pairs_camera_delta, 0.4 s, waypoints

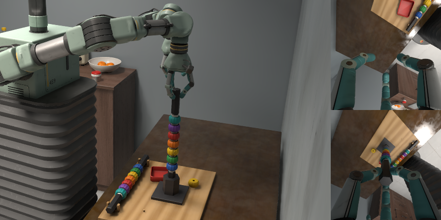R 38 -56 1476, -5 92 38, -99 -9 9, 21, tips 0 -18 146, 16 9 146, -16 9 146. L 38 -156 1757, 6 88 47, -73 37 -58, 57, tips 0 37 147, 32 -18 147, -32 -18 147. Base. Camera 925, 5 -92 -38

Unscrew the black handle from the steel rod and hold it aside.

R: position x=+0 y=-1 z=+0 rotation rx=+2.9 ry=-58.2 rz=-23.8 grip=-15 thumb thumb_x=+0 thumb_y=+12 thumb_z=-6 index index_x=-14 index_y=-9 index_z=-8 middle middle_x=+15 middle_y=-9 middle_z=-8 | L: position x=+0 y=+0 z=+0 grip=+1 index index_x=+0 index_y=+0 index_z=+0 middle middle_x=+0 middle_y=+0 middle_z=+0 | base forward=+0 left=+0 turn_left=+0.0
